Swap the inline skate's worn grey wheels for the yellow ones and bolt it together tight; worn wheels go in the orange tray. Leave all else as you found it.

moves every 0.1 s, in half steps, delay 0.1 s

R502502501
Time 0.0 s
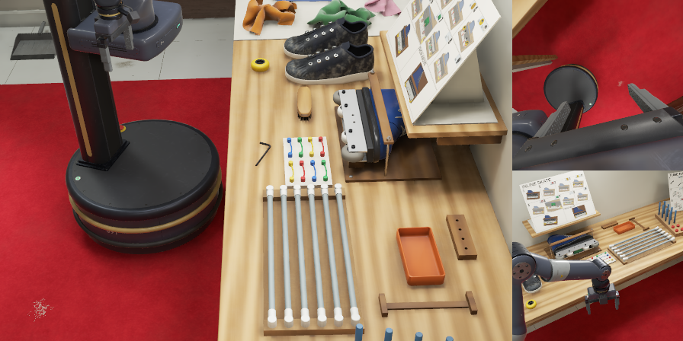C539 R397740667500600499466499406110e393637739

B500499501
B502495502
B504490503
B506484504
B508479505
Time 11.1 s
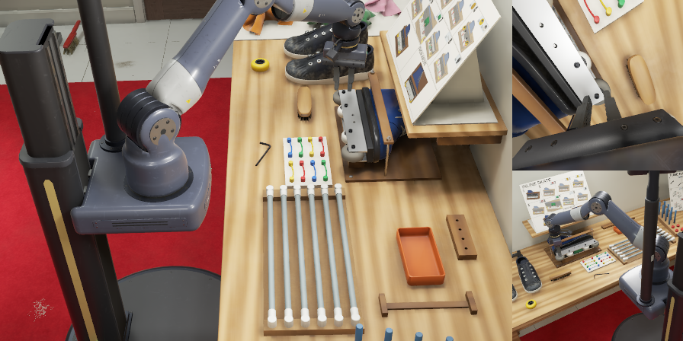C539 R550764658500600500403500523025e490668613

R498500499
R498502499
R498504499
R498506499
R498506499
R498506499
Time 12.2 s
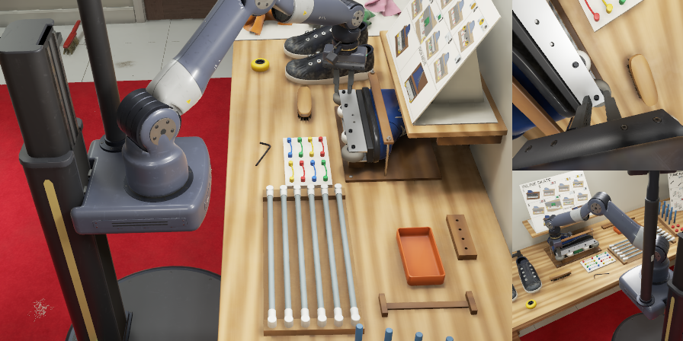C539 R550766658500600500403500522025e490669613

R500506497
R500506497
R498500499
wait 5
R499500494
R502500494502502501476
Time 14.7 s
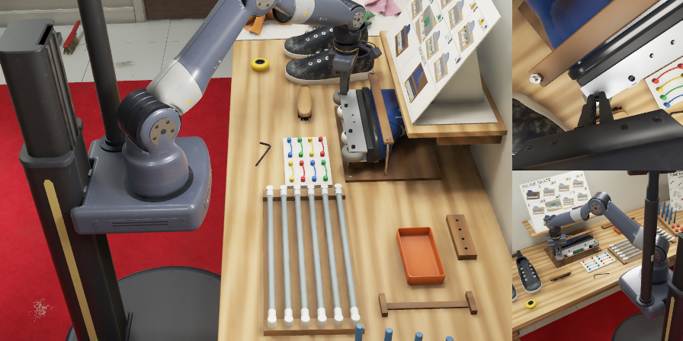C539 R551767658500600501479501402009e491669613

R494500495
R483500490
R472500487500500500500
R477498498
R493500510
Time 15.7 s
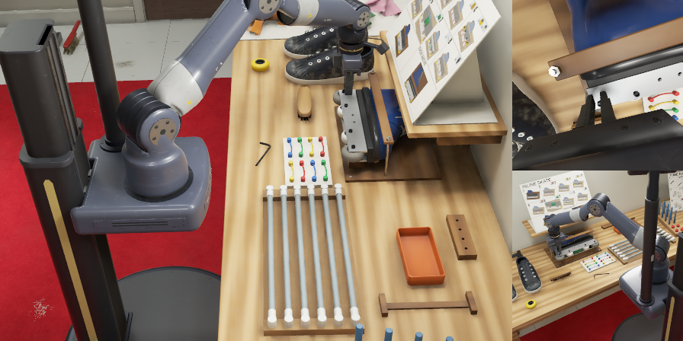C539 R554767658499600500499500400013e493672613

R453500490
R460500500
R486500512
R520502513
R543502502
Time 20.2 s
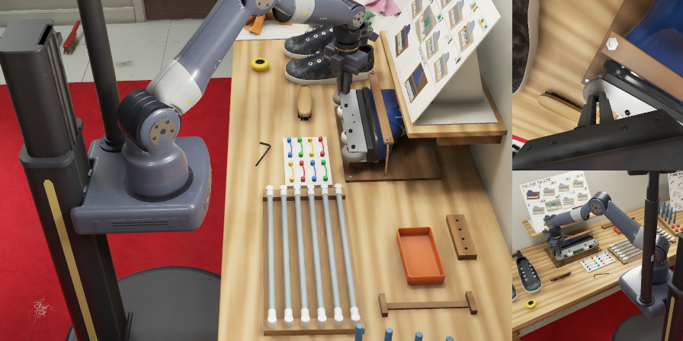C539 R551766658500600501579501439009e491669613

R498500496500430500500
R498500496500476500500
R498500499
hold
hold
R498496499
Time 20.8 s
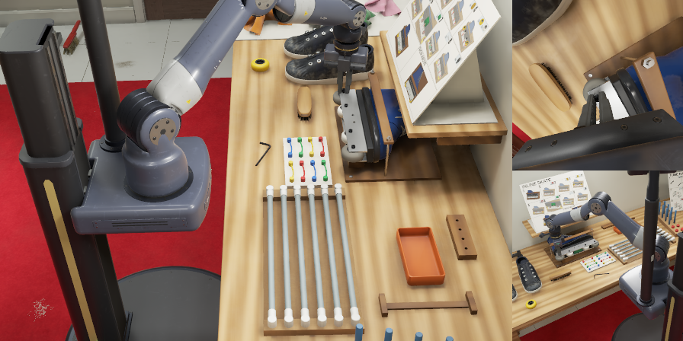C539 R551766658499600500597501476009e491669613

R498492499
R498490499
R497488498
R492480497500502500500
R485472494500510500500
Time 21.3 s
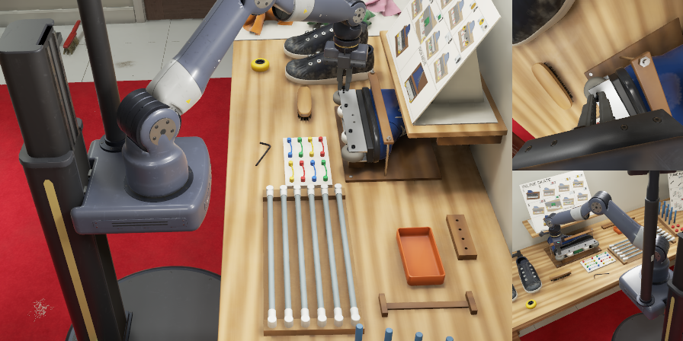C539 R551763658499600500597501476009e490668612

R458478483500534500500
R427492474500558500500
R409496468500574500500
R405498464499578502500
R403502466499580502500
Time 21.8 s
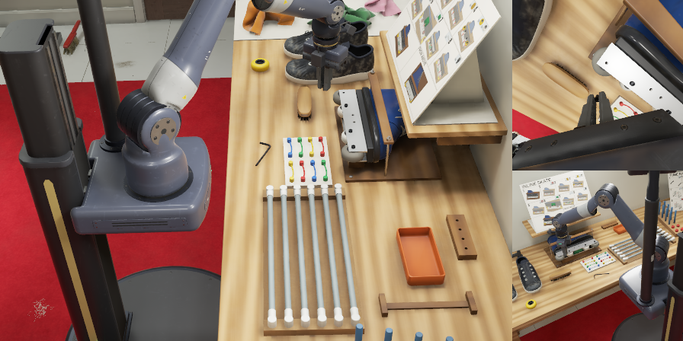C539 R534759652500600501576501435009e481657608

R403506466497584500500
R408518466497590500500
R415536470500590500500
R429558475500564500500
R448574479499530502500
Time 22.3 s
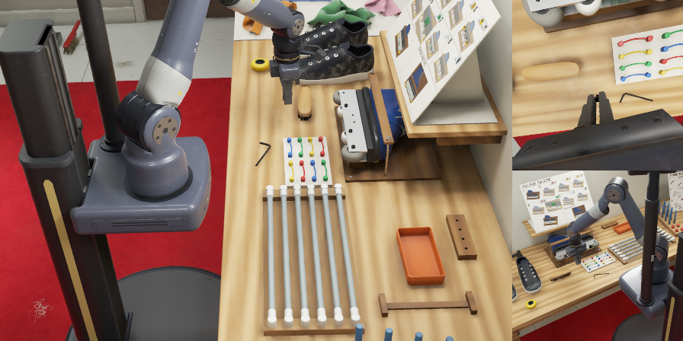C539 R510765644500600500507500400009e468646603

R468580486
R485572494502502501500
R495552496
R500532497
R498514499
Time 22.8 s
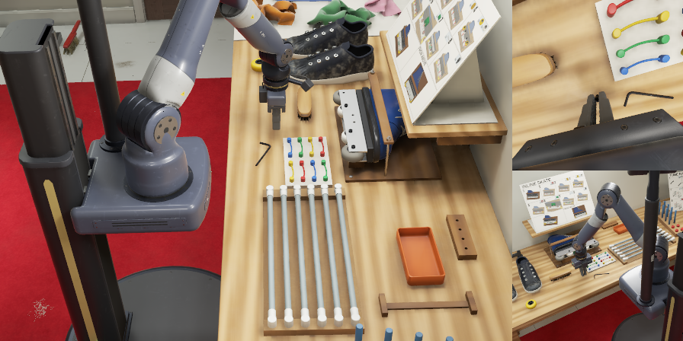C539 R504783641499600500499500400009e473653610

R498504499
hold
hold
R501502498
R501504498
hold
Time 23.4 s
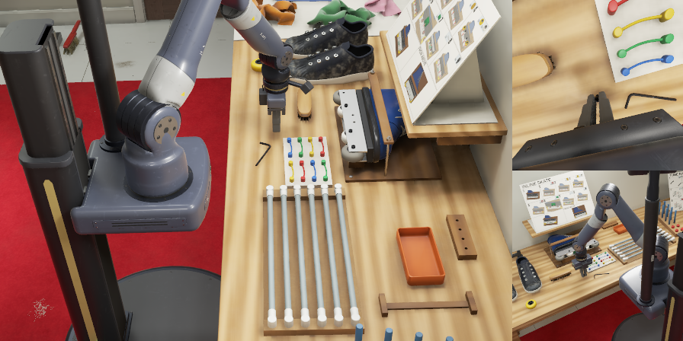C539 R504784641499600500499500400009e474654611

R500504500
R500504500
R498504499
R498504499
R500504497
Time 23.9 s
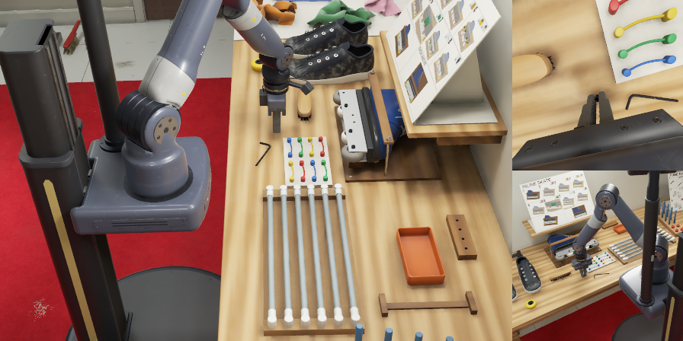C539 R504785642499600500499500400009e474654611

R501504498
R498504499
R498502499
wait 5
R500502497500500500511
hold
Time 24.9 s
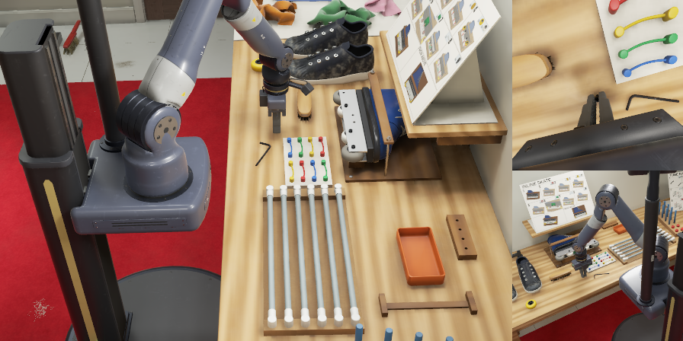C539 R504785642499600500499500400009e474654611

hold
hold
R500500500
hold
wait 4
R498486499
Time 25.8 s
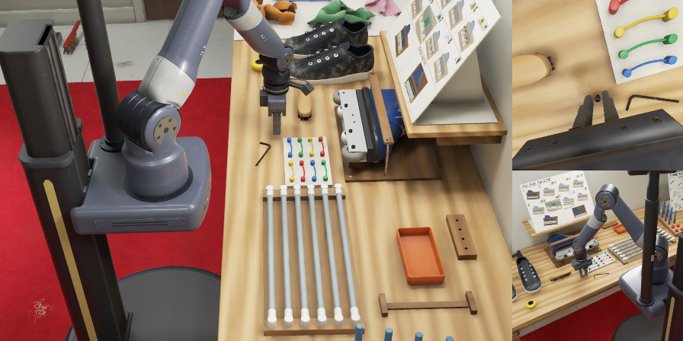C539 R504785642499600500499500400020e474654611

R498468499
R504446498
R514430498500502500500
R528430499500510500500
R538438499500524500500
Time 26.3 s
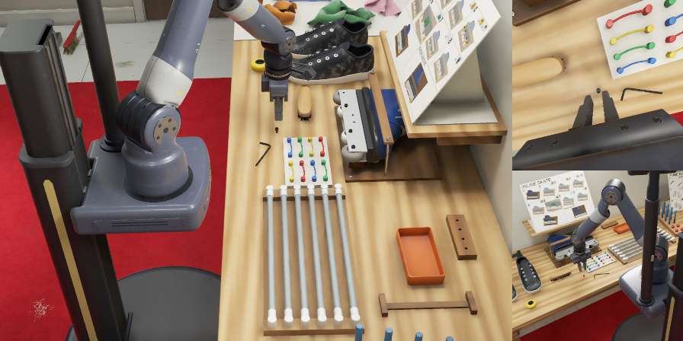C539 R506772642499600500497500400020e469649606

R551452498498556499500
R561468498498588499500
R571482498500602500500
R581490498500604500500
R587496497498602499500
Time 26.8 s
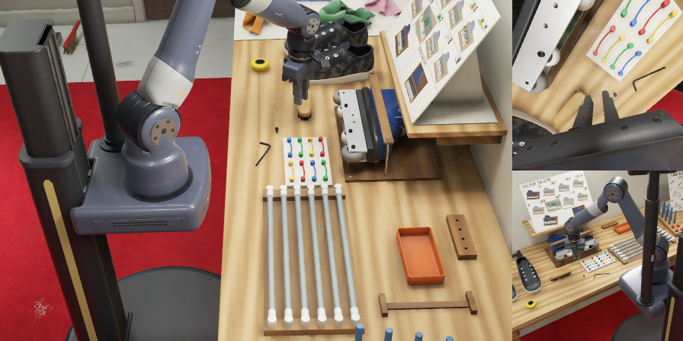C539 R523761641500600500434500425020e472648601

R588500498498600499500
R588502498500600497500
R584502498500594497500
R565510496501574498500
R541520498500548500500
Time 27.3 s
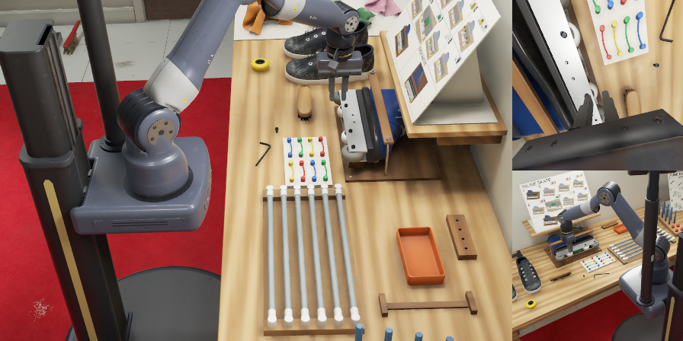C539 R547761641500600500400500506020e485657603

R521526498500526500500
R506526499
R498516499
hold
hold
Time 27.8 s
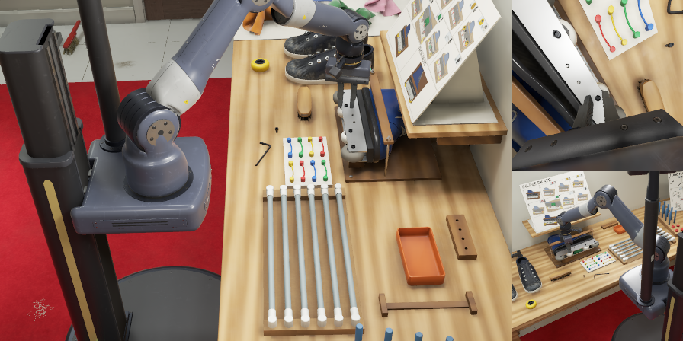C539 R551767641500600500403500523020e490663604

hold
hold
R498502499
R498502499500502500480
hold
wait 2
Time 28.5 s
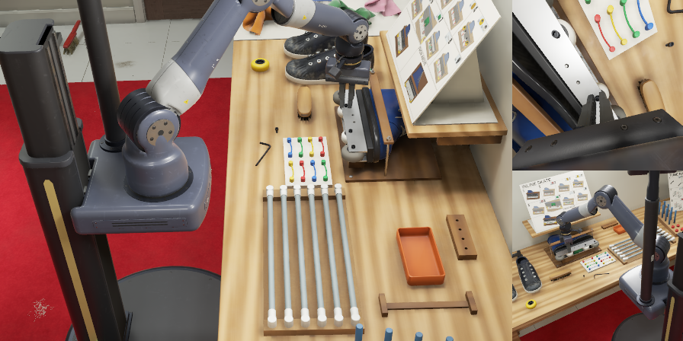C539 R551767641500600500403500523010e490663604

R498500499501490498500
R498500499501450498500
R498500499500406500500
R498500499500384500500
R498500499500382500500
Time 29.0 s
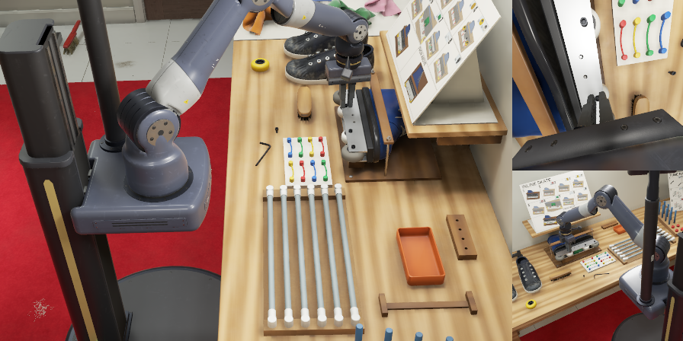C539 R551767641500600500403500476009e490662604

R497500498500382500500
R497500498500382500500
R497500498500382500500
R497500498500390500510
R497500498500434500504
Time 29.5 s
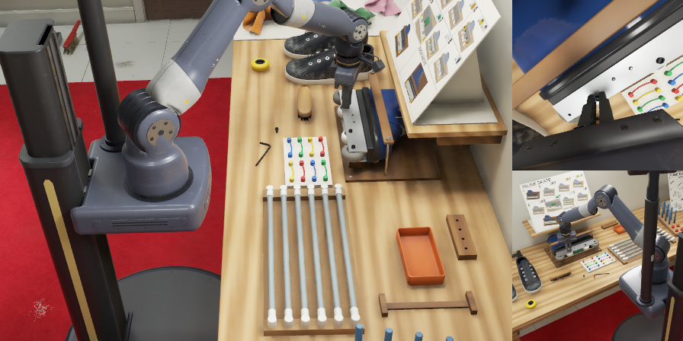C539 R551767641501600500479500402009e490662604

R495500496500478500500
R486502492
R476502489
R479500502499500502500
R494500511
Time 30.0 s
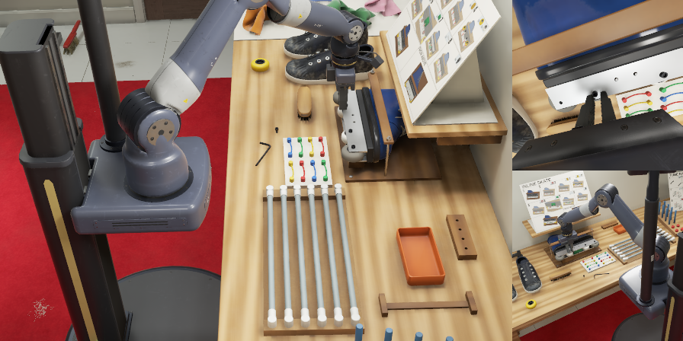C539 R548767641501600500499501400013e488661604

R523500512
R543500502
R540500493
R510502483
R476502482
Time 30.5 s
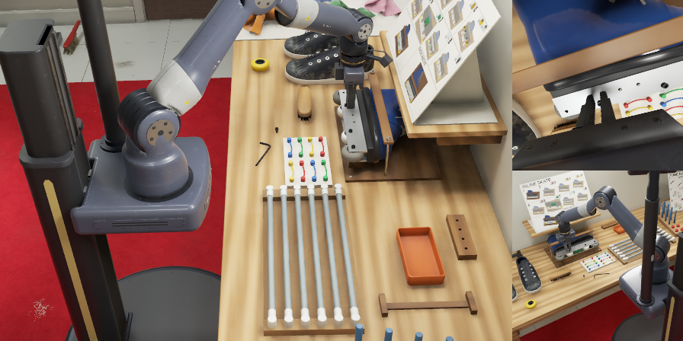C539 R554767641500600499499499400013e492664605

R454500491
R460500503
R485500514499500502500
R522500514
R543500502
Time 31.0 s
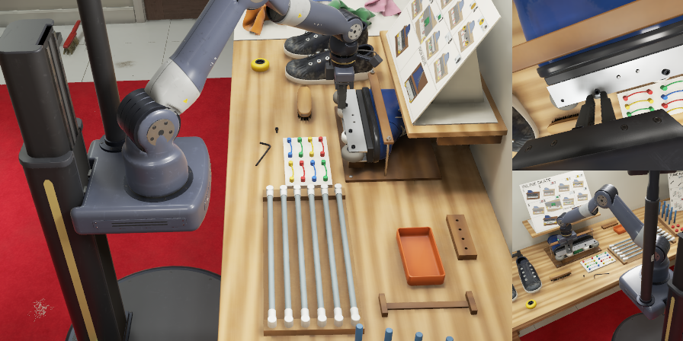C539 R548767642500600500499500400014e488661605

R538502493
R509502482
R476502482
R454500491
R460500503
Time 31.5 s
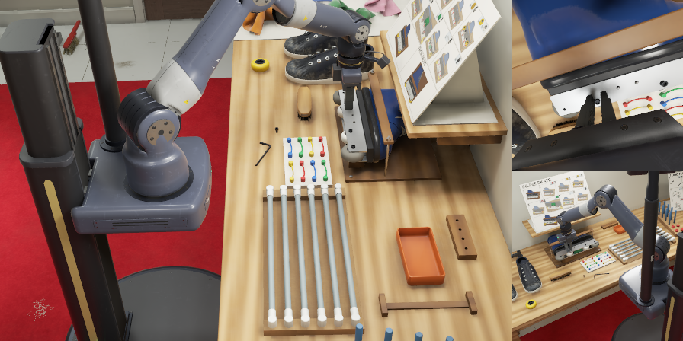C539 R551767641501600501499501400014e490663604

R488500513
R520500513
R543500502
R538500493
R510502483
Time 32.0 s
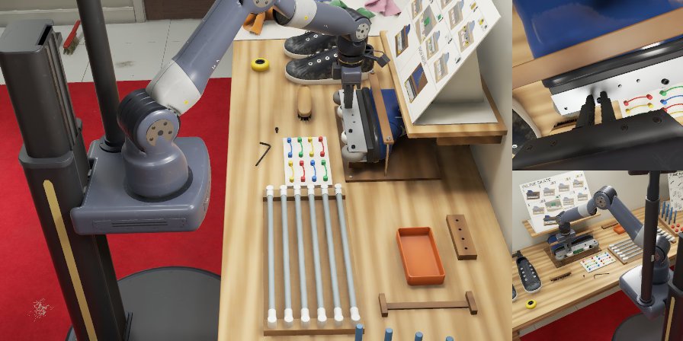C539 R553767642500600500499500400013e491664605

R476502482
R454500491
R460500503
R485500514
R520500513
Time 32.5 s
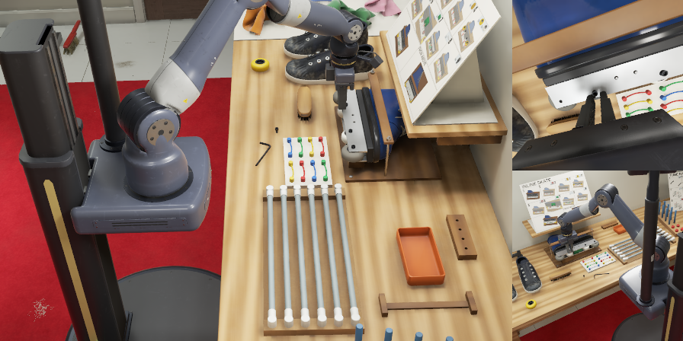C539 R547767641501600500499500400013e488661604

R543500502
R538500493
R509502482
R475502484
R453500493
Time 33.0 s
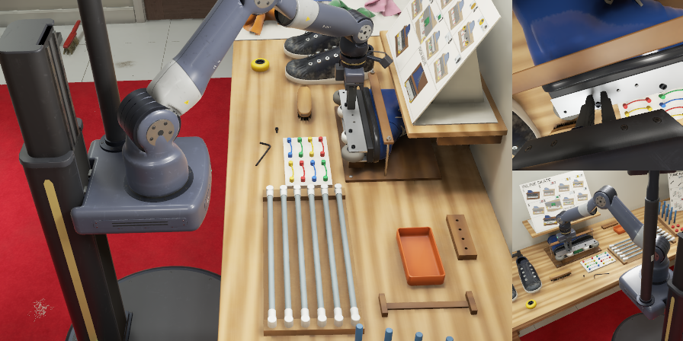C539 R553767641501600500499500400014e492664604

R459500502
R486500512
R522500514
R543502502
R539500491
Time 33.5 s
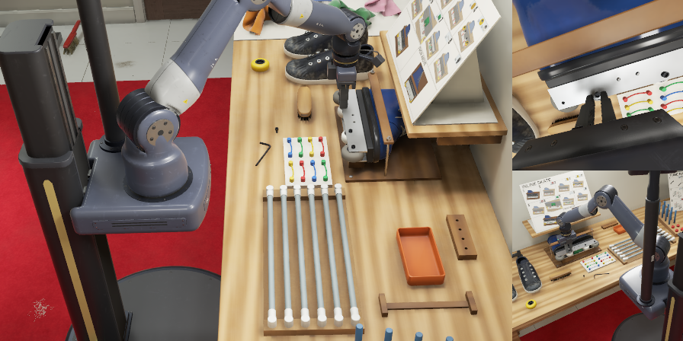C539 R550766642500600499499499400014e489662605

R510502483
R487500490
R476500502
R479500502
R492500501500500500487
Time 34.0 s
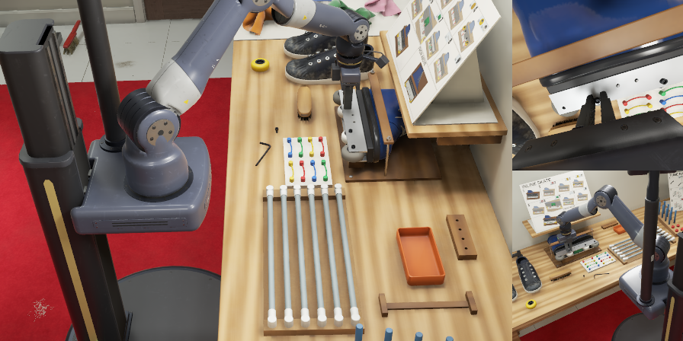C539 R551767641501600500499500400013e490663604

hold
hold
hold
R500502497500492500500
R498502499500450500500
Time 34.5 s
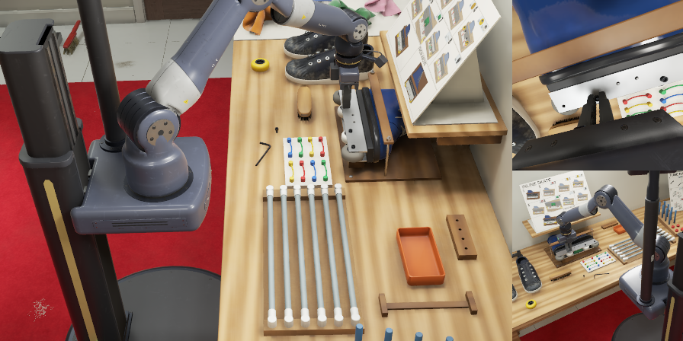C539 R550766641500600500499500400009e490662604

R498502499500406500500
R498500499500386500500
R498500499500382500500
R498498499500380500500
R500496497500390500500
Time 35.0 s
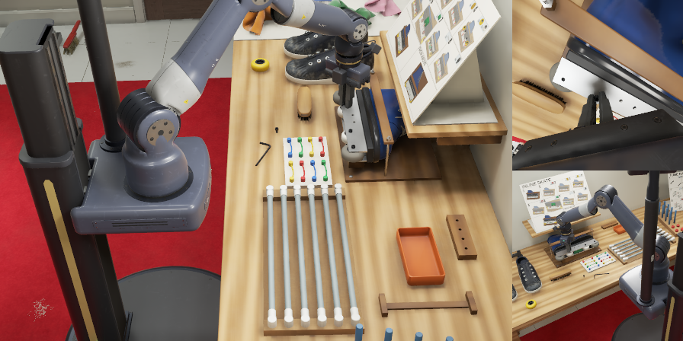C539 R551766641501600500579499439009e490662604

R498498499502434501500
R498500499500476500500
hold
hold
hold
R498496499
